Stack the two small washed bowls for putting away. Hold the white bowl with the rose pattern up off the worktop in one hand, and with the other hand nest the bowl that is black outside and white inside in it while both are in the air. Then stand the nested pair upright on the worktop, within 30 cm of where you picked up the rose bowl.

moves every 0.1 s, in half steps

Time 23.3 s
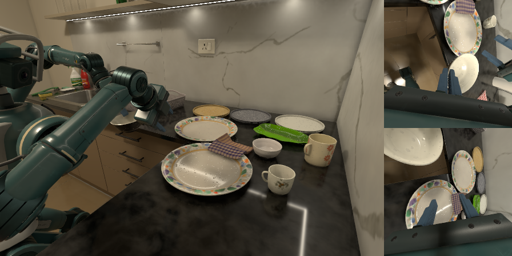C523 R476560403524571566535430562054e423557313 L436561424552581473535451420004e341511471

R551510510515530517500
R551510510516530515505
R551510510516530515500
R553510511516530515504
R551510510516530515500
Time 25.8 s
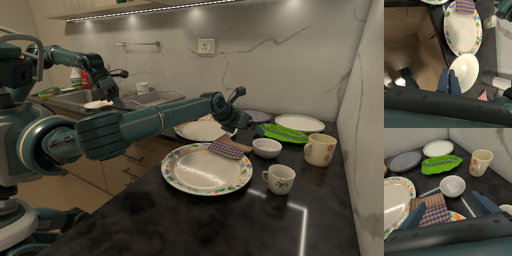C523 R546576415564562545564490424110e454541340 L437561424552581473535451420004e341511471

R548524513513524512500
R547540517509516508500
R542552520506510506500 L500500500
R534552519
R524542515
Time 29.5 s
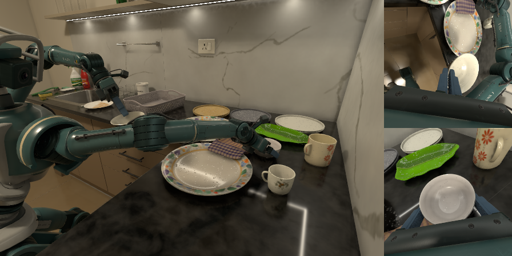C523 R570604426566564540553500415101e470553367 L437561424552581473535451420004e341512471

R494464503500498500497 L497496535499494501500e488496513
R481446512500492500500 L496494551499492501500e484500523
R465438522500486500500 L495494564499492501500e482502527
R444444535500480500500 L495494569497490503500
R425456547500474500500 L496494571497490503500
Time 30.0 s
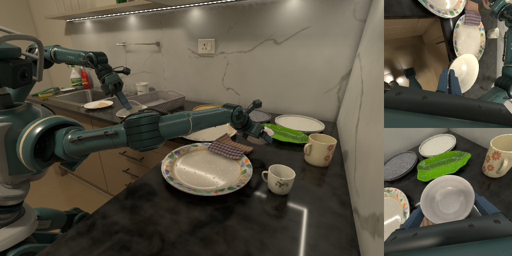C523 R560590432560564548563500422103e468549362 L435560440552582476542451424004e336512477

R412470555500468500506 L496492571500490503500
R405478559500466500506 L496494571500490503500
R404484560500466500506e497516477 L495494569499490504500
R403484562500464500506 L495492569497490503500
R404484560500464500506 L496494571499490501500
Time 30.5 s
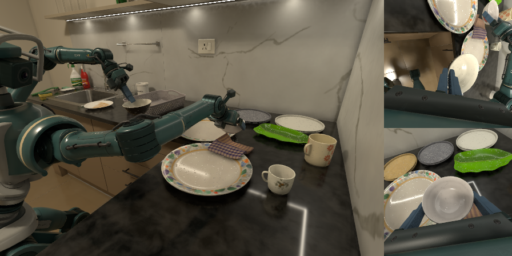C523 R535584449542564565584500446106e466551354 L434558459552583479551451429004e333514484

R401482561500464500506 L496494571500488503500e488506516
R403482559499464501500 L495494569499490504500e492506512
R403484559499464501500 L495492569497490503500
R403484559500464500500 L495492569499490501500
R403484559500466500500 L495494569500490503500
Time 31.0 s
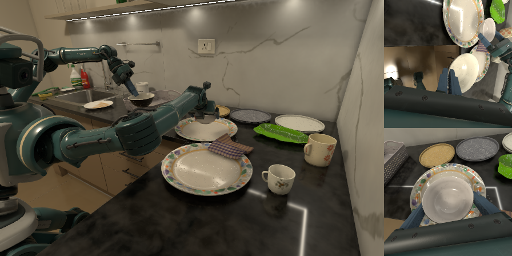C523 R511580464521564574596499473105e466549356 L433557477551584483558452434004e330517489

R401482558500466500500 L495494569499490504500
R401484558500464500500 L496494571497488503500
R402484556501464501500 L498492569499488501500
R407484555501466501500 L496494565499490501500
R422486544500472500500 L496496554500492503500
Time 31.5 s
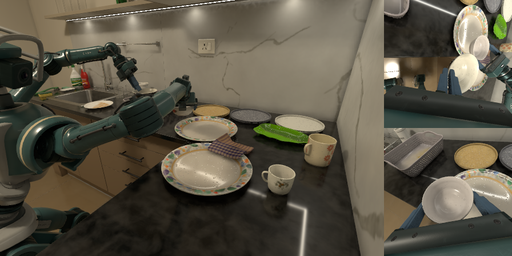C523 R485575479497564577600500505105e466541365 L432555495550586487566453441004e331521493

R440488534500478500500 L497496544500494503500e507506501
R467494518501488501500 L501496523e504500496
L500498506
R500500500
hold
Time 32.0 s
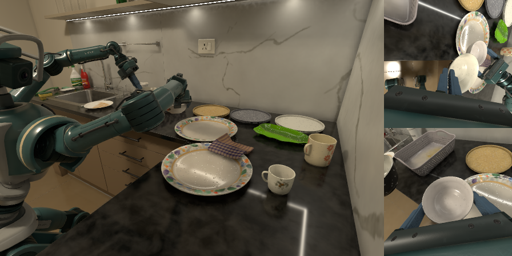C523 R477574484489564576599500515105e466540369 L431555501549586488568454443004e332521493

R499498501 L500500500
R483498503 L506498503499500499500
R463496507503500500500 L513496507
R444494510 L519494509
R431492512504500501500e492482500 L523494511
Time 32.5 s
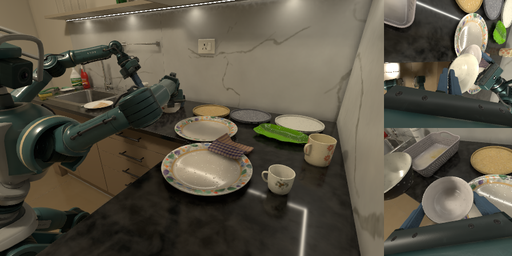C523 R470573486489563577599500515105e465537369 L434554503549586488568453443004e335523493

R427492513e490480504 L524494512
R430494513503500503500e486472509 L526496511
R438496510503500503500 L524504504
R452496507504500501500 L521514498
R473496505 L517526491
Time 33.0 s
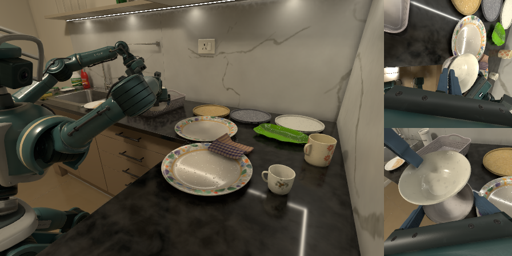C523 R452571489488560579599500514105e461530371 L441555504549586488568453443004e344527489

L512534487
R500500500 L507530487
L504522490
L500510494
hold
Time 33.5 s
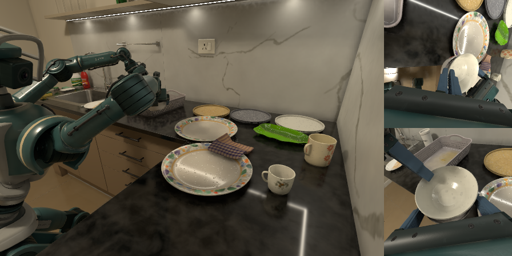C523 R452571489488560579599501514105e461529371 L442562502549586488568453443004e343528491

hold
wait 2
L501502499
L500506497
L498510496
L498510496
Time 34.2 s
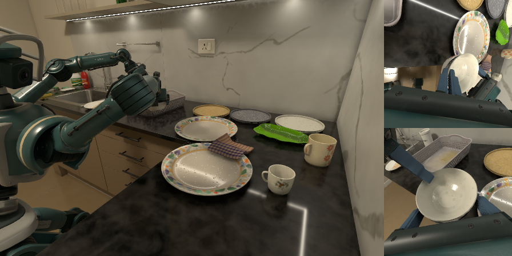C523 R452571489488560579599501514105e461529371 L442563501550586488567453443004e342528492

L498508496
L500506497500500500516
L500504497
hold
hold
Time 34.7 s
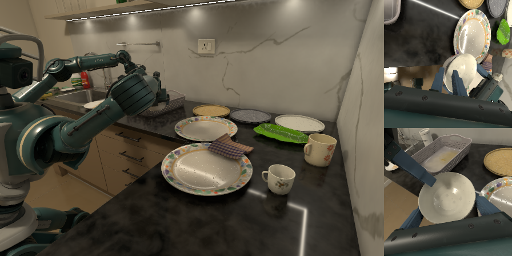C523 R452571489488560579599501514105e461529371 L442564500550586488567453443020e342528492

hold
hold
L490484502
R501500499 L479468505
R513500493500504500500 L466456507
R531504485500508500500 L455454510
